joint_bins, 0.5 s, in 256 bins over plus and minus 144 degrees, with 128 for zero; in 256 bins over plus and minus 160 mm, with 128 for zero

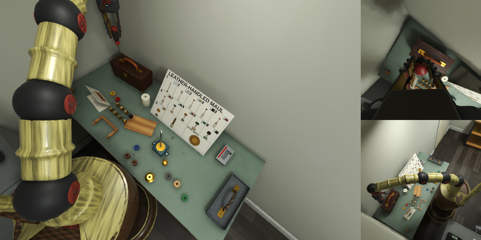R joints -13 55 6 37 0 81 1, 831 183 305, 0 1 -100, 20 -98 -1, 31. Torso joints 234. Base. Camera 54 -276 886, 50 0 -87, 20 -97 12

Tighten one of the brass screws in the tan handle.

128 127 128 129 128 128 76 41 128 128 128 128
